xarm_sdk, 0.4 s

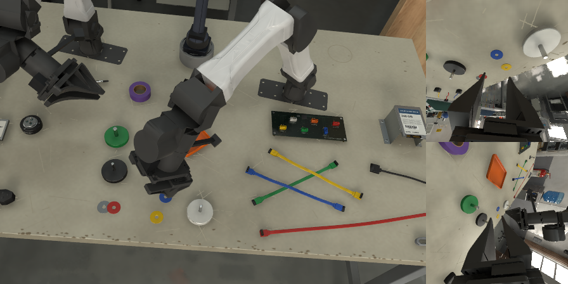R 309 -163 136, 18 81 -55, -15 58 80, 20. L 460 41 68, 32 -31 -89, 74 67 4, 46. Camera 812 151 819, -54 -4 -84, -21 97 9
right.set_servo_cartesian([308.6, -162.8, 136.1, 124.6, 13.1, 176.3])
right.set_gripper_position(222)
left.set_servo_cartesian([460.1, 40.9, 67.8, 177.8, 26.5, 131.3])
left.set_gripper_position(521)

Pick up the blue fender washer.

left.set_servo_cartesian([457.0, 39.8, 41.0, 179.1, 26.4, 131.9])
